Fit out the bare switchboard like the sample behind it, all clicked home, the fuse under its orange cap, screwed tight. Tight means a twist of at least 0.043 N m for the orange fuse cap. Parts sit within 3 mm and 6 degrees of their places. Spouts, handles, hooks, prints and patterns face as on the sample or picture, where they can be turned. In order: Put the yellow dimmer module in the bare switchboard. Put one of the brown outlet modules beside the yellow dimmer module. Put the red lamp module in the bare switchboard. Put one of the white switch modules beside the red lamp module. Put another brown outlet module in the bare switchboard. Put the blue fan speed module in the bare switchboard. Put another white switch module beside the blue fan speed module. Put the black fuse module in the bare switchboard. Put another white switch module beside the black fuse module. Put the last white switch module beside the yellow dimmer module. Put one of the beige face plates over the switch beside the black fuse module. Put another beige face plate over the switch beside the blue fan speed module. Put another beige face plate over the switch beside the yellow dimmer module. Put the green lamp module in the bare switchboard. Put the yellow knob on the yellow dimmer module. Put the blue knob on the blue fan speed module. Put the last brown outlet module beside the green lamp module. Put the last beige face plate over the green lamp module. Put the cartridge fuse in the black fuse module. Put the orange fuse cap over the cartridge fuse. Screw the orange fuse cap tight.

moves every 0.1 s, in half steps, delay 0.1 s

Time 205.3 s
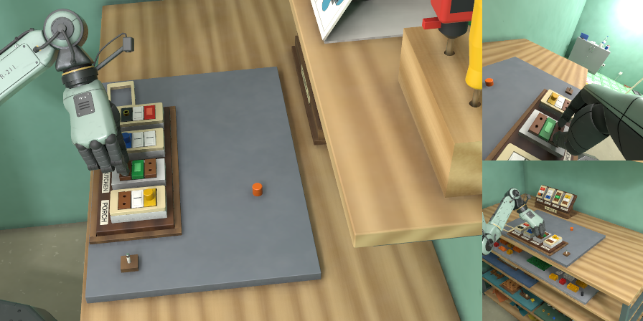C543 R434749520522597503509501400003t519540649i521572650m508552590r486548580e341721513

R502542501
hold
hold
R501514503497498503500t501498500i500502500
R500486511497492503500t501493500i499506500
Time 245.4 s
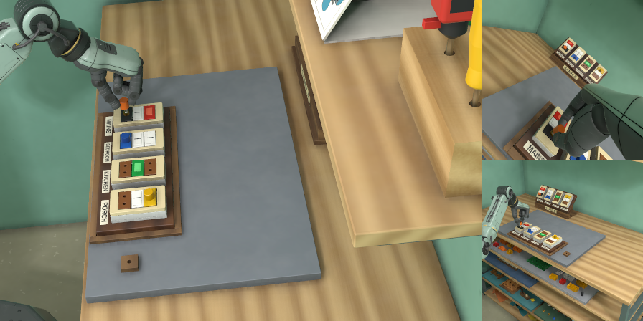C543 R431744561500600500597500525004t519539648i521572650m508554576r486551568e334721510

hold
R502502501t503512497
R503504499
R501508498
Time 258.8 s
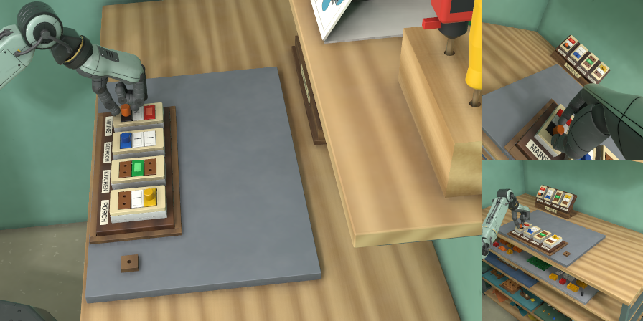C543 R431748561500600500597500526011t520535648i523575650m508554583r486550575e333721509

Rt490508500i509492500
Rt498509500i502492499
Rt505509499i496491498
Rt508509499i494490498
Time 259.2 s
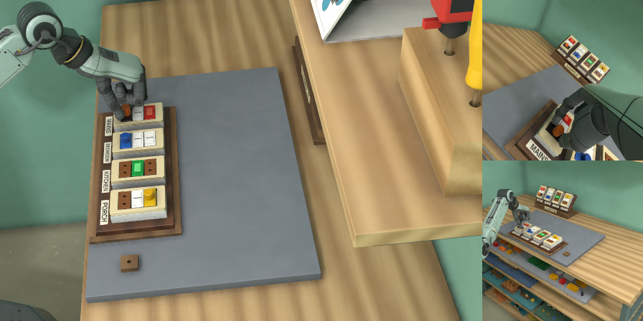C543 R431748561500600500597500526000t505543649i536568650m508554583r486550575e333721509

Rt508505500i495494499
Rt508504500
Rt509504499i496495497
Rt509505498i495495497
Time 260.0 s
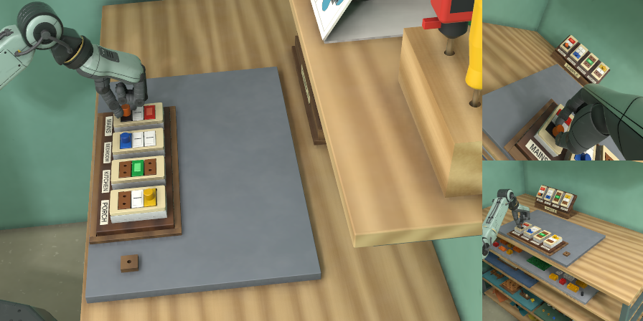C543 R431748561500600500597500526003t514540649i527570650m508554583r486550575e333721509

Rt508509497
Rt503499500i498501500
Rt502497500i499505500
Rt501496500
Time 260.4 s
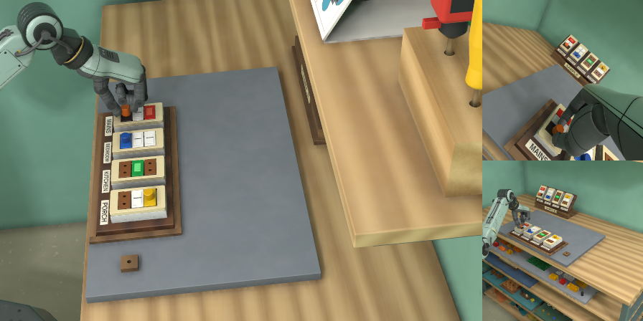C543 R431748561500600500597500525006t520538649i522571650m508554583r486550575e333721509

Rt496498500i504503500
Rt489501500i510499500
Rt485506500i513495500
Rt487508500i511493500
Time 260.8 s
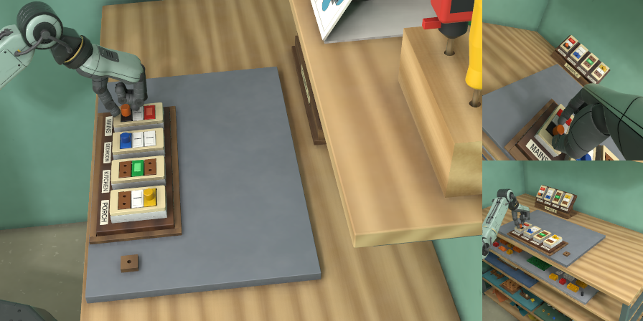C543 R431748561500600500597500526011t516535649i525575650m508554583r486550575e333721509

Rt495509499i505492499
Rt503509499i498491498
Rt508510499i495490498
Rt508505500i495493499
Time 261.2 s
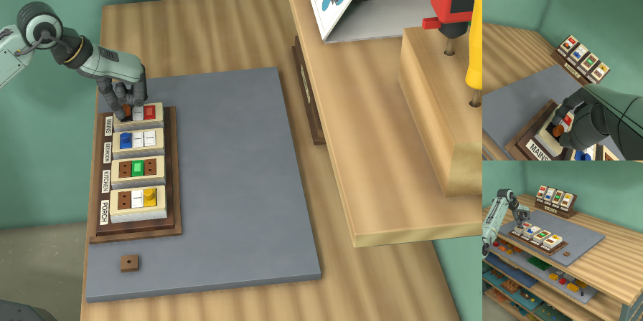C543 R431748561500600500597500526000t506545648i535566649m508554583r486550575e333721509

Rt508504500i496495499
Rt508504499i496495497
Rt509504499i496495497
Rt510505498i495495497
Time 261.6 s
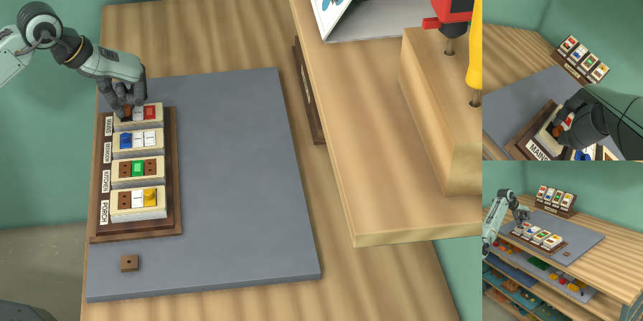C543 R431748561500600500597500526000t509544649i532567651m508554583r486550575e333721509

Rt510506498i494494497
Rt510507497i494494497
Rt510508497i495492497
Rt509509497
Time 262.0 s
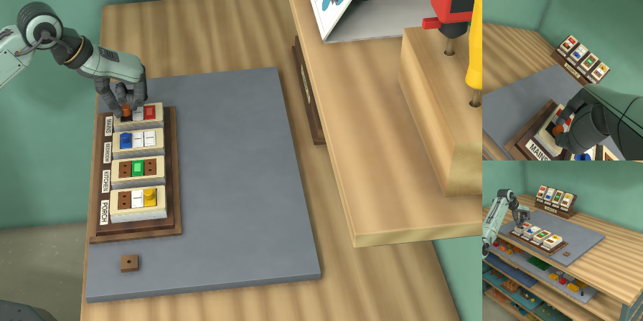C543 R431748561500600500597500525003t515540649i525571650m508554583r486550575e333721509

Rt504500500i498500500
Rt502497500i500503500
Rt501496500i499504500
Rt498497500i502503500
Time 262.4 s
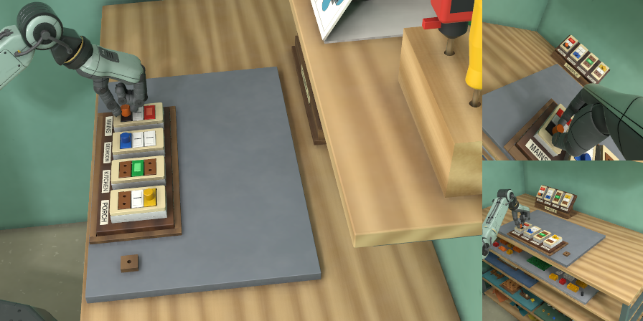C543 R431748561500600500597500526007t520538649i521573650m508554583r486550575e333721509

Rt492500500i508501500
Rt486504500i513497500
Rt486508500i513493500
Rt492508499i508492499
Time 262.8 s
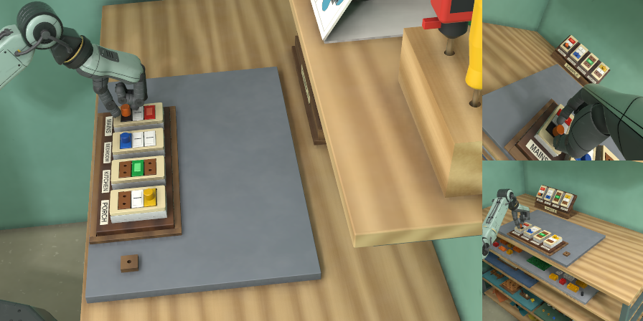C543 R431748561500600500597500526009t513536649i529575650m508554583r486550575e333721509

Rt500509499i500492499
Rt506509499i495491498
Rt508509499i494491498
Rt508505500i496494498
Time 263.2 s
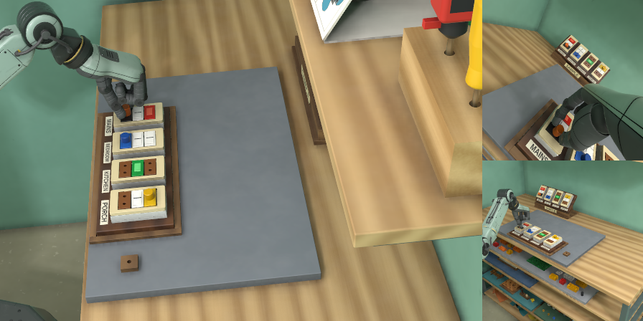C543 R431748561500600500597500526000t507545648i534566650m508554583r486550575e333721509

Ri496495498
Rt509504499i496495497
Rt509505498i495495497
Rt510505498i494494497
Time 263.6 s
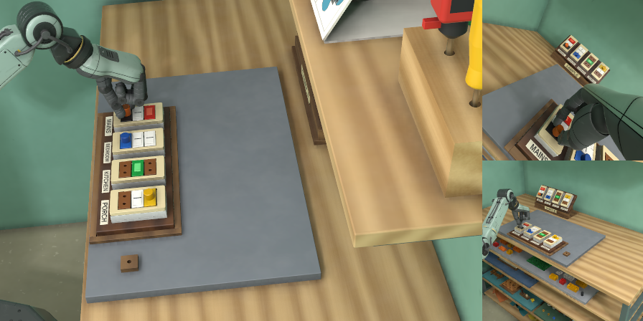C543 R431748561500600500597500526000t510543649i531568650m508554583r486550575e333721509

Rt510506497i494494497
Rt510507497i495493497
Rt509509497
Ri499492498
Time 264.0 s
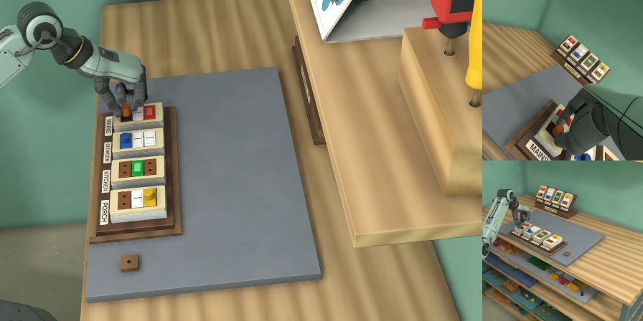C543 R431748561500600500597500526004t517539649i524571650m508554583r486550575e333721509

Rt503499500i499502500
Rt502496500i499505500
Rt500496500
Rt495498500i505502500
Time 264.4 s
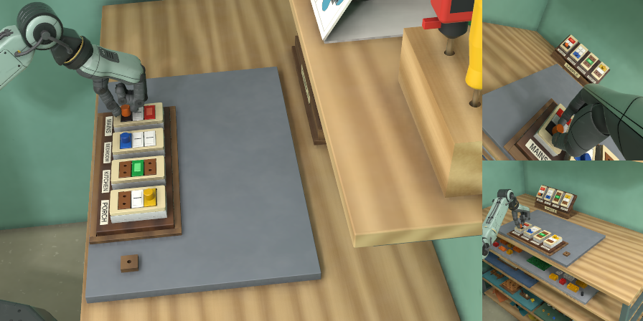C543 R431748561500600500597500525008t520537649i521573650m508554583r486550575e333721509

Rt488502500i511498500
Rt485506500i514494500
Rt489508500i510492500
Rt497509499i503492499
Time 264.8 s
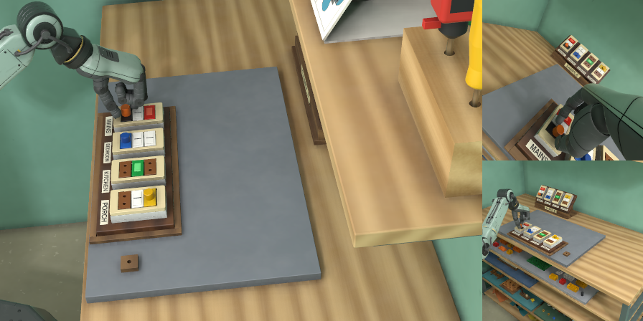C543 R431748561500600500597500526008t510537649i532573650m508554583r486550575e333721509

Rt504510499i497491498
Rt508510499i495490498
Rt508505500i496494499
Ri496495498
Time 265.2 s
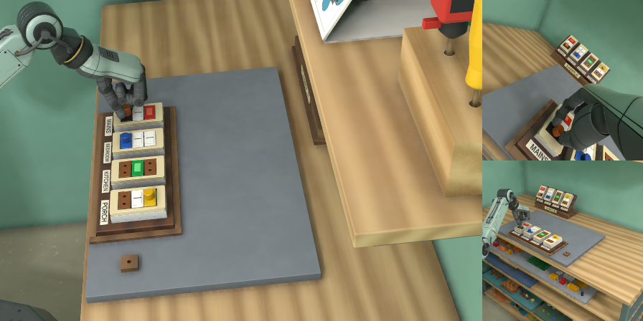C543 R431748561500600500597500526000t507545649i534565650m508554583r486550575e333721509

Rt508504499i495495497
Rt509505498i495495497
Rt510505498i495495497
Rt511506498i495494498
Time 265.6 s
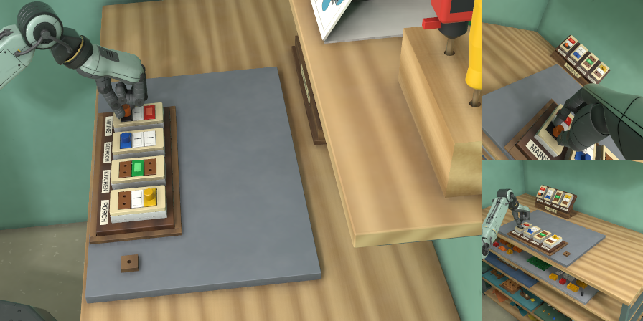C543 R431748561500600500597500526000t510542649i530568650m508554583r486550575e333721509

Rt510507497i494494497
Rt510508497
hold
Rt503500500i498501500
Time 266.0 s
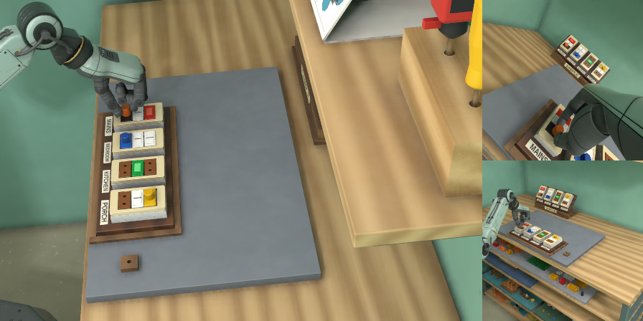C543 R431748561500600500597500525005t518539649i523571650m508554583r486550575e333721509

Rt502497500i499504500
Rt501496500i499504500
Rt497497500i503503500
Rt490500500i509500500
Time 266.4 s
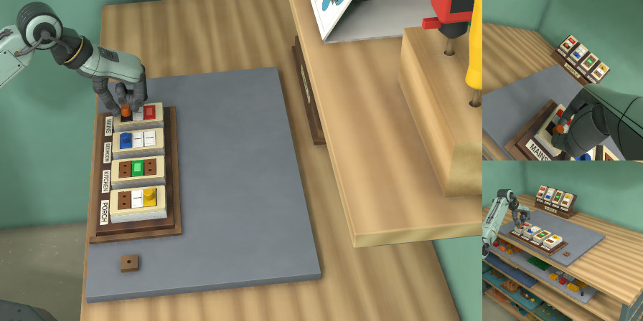C543 R431748561500600500597500526009t521536649i521574650m508554583r486550575e333721509

Rt485505500i513496500
Rt486508500i512493500
Rt493509500i506492500
Rt502509499i499491499
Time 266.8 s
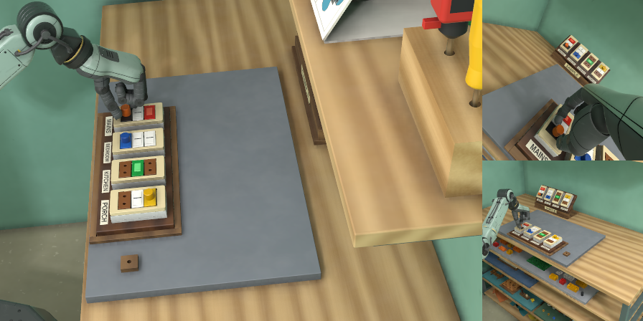C543 R431748561500600500597500526005t507539649i534572650m508554583r486550575e333721509

Rt508510499i495490498
Rt509506499i495493498
hold
Rt508504499i496495497
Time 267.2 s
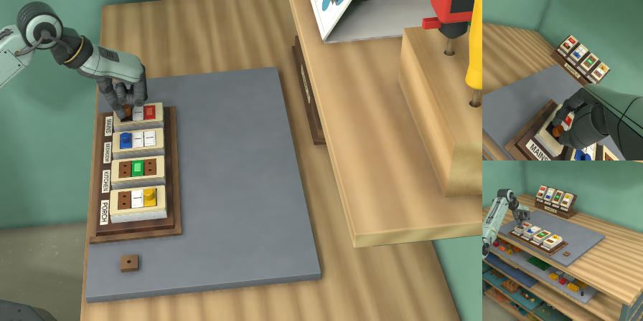C543 R431748561500600500597500526000t507545649i533566650m508554583r486550575e333721509

Rt509504499i496495497
Rt510505498i495495497
Rt510505498i494494497
Rt510506497i494493497
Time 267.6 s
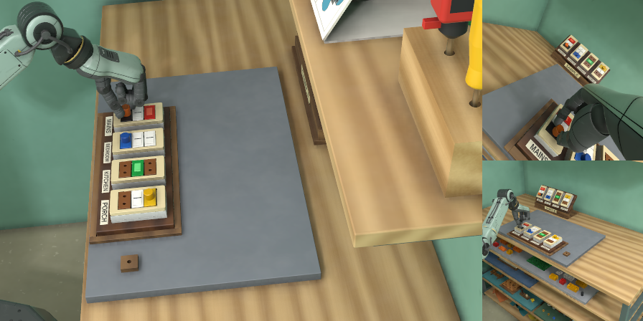C543 R431748561500600500597500526000t511542649i530569650m508554583r486550575e333721509

Rt510508497i495493497
hold
Rt505500500i498500500
Rt503498500i499503500
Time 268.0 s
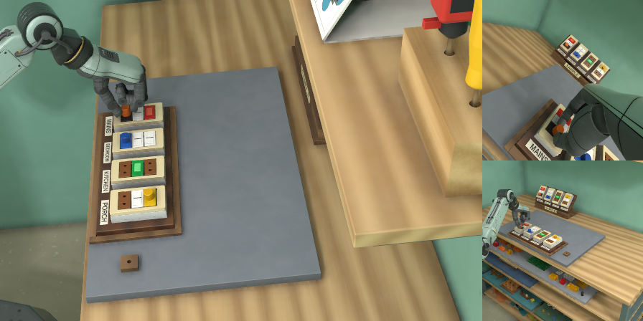C543 R431748561500600500597500525005t519539649i522571650m508554583r486550575e333721509

Rt502496500i499504500
Rt499497500i501503500
Rt493499500i506501500
Rt487503500i512497500
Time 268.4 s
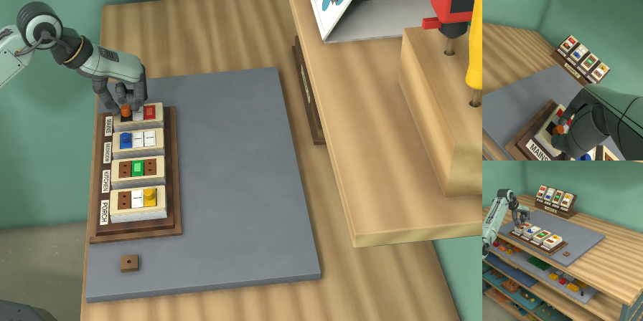C543 R431748561500600500597500526010t521535649i521575650m508554583r486550575e333721509

Rt485507500i513494500
Rt490508500i509493500
Rt498509499i502492499
Rt505510499i496491498
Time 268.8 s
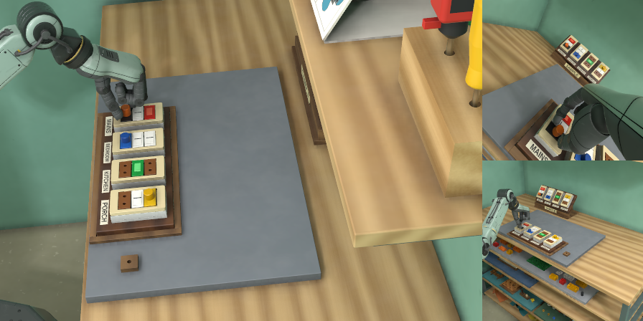C543 R431748561500600500597500526003t506540649i535570650m508554583r486550575e333721509

Rt508509499i494490498
Rt508505500i496494499
Rt508504500i496495498
Rt509504499i496495497
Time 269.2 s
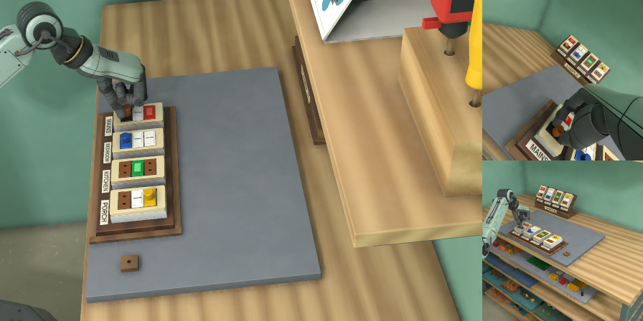C543 R431748561500600500597500526000t508545649i533566651m508554583r486550575e333721509

Rt509504498i495495497
Rt510505498i495495497
Rt510506498i494494497
Rt510507498i494493497
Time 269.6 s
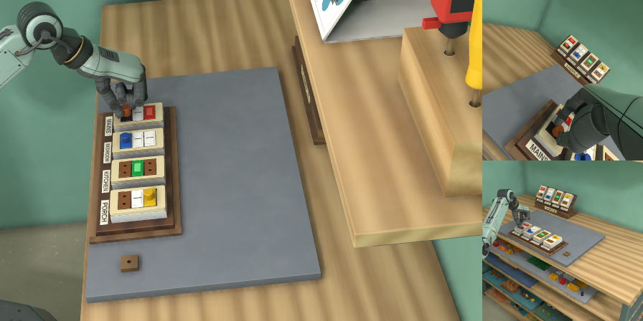C543 R431748561500600500597500526001t512541649i529569650m508554583r486550575e333721509

Rt510508497
Rt508509497
Rt504508498i501493498
Rt502502499i500499499
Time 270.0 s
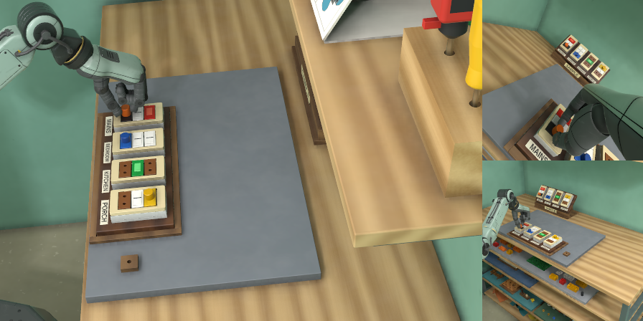C543 R431748561500600500597500525005t520538649i521571650m508554583r486550575e333721509

Rt501496500i499504500
Ri499505500
hold
Rt499499500i500502500
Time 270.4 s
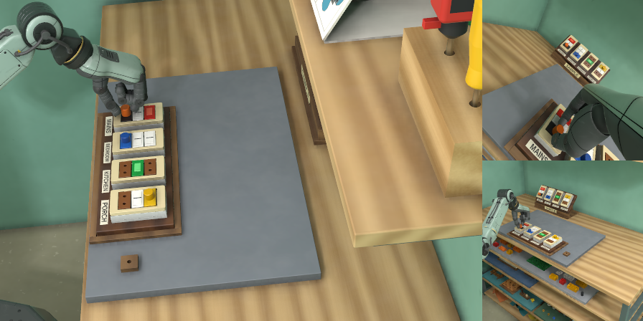C543 R431748561500600500597500526009t521536649i521574650m508554583r486550575e333721509

hold
Rt501500500
Rt500501500m500499502r500499502
Rt499500500i500501500m500498505r500498504
Rr500498505
Rt499503500i500498500m500499504r500499503
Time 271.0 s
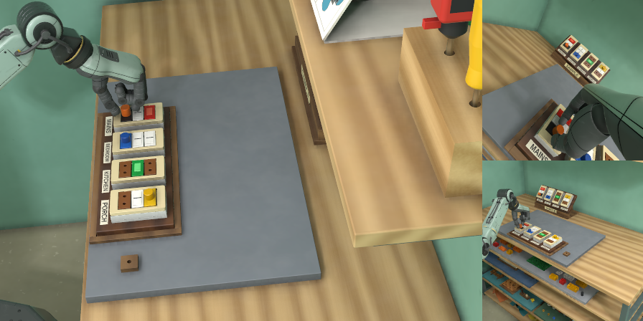C543 R431748561500600500597500526010t521535649i521576650m508553585r486549577e333721509

Rt499505500i500496500
hold
Rt499500500i500496500
Ri500495500
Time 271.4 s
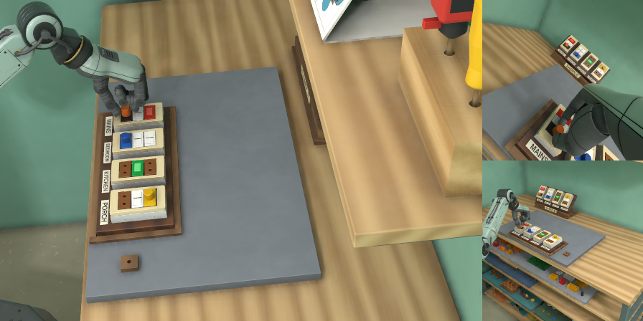C543 R431748561500600500597500526006t519538649i521574650m508552589r486548580e333721509

R500500500t500504499i500498499
Rt501509498i501495498m500500497r500501497
Rt501511498i501494498m500500496r500500496
hold
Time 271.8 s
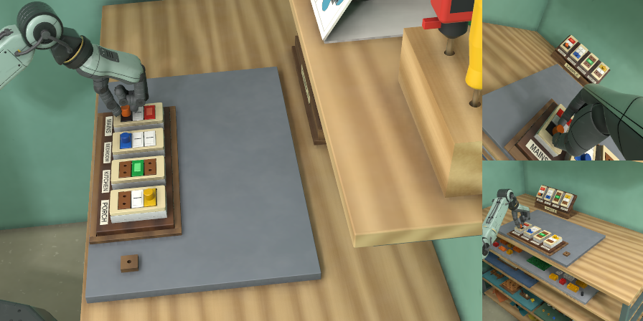C543 R431748561500600500597500526005t519539649i521572650m508552588r486549578e333721509

Rt501508498m500500496r500500497
Ri501493498m500500496r500500497
Rm500500496r500500497
Rm500500496r500501497
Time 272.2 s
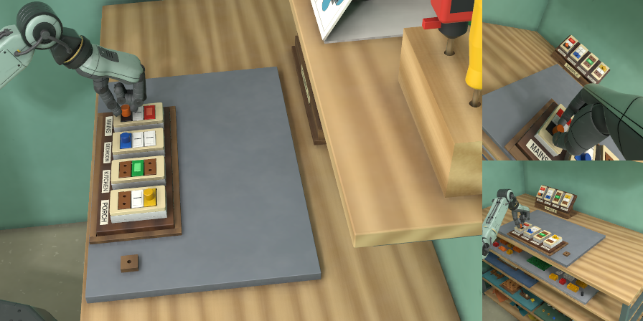C543 R431748561500600500597500526004t519539649i521572650m508552583r486549574e333721509

Rm500500496r500501497
hold
Rm500500497r500501497
hold
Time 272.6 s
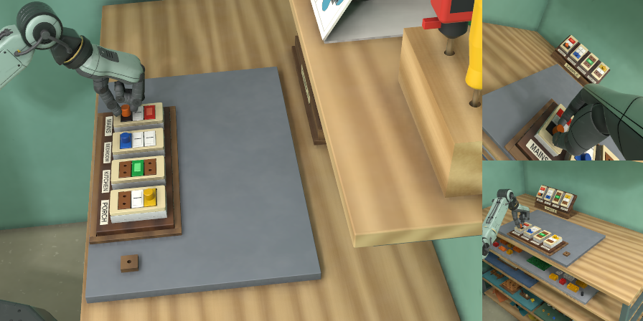C543 R431748561500600500597500526004t519539649i521572650m508552579r486549571e333721509

Rm500501498r500501498
Rr500501498
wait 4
Rt501506498i501494498m500500501r500500501
Rt500497500i500503500m500500502r500499502
Rt499495500i501505500m500500503r500499503
